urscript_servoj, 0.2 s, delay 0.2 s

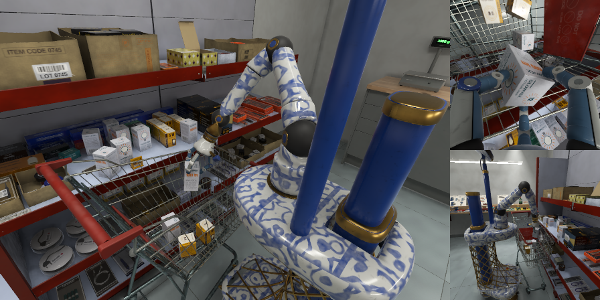R joints 40 48 45 128 -39 7 -23, 464 102 830, 20 43 -88, 55 70 46, 66, tips 0 -38 146, 38 19 146, -38 19 146. Torso joints 544. Base. Camera -211 607 1413, 60 -62 -50, -70 -71 5
servoj([0.6911, 0.8312, 0.7783, 2.2272, -0.6863, 0.1216, -0.4017])
rq_move(137)
set_thumb([0.000, -0.038, 0.146])
set_index([0.038, 0.019, 0.146])
set_middle([-0.038, 0.019, 0.146])
set_torso([0.544])
set_base([0.000, 0.000, 0.0000])

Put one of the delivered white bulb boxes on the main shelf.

servoj([0.8113, 0.6234, 1.0001, 2.1890, -0.4863, 0.2721, -0.1667])
rq_move(164)
set_thumb([0.000, -0.033, 0.145])
set_index([0.022, 0.015, 0.143])
set_middle([-0.022, 0.015, 0.143])
set_base([0.000, 0.000, 0.0001])
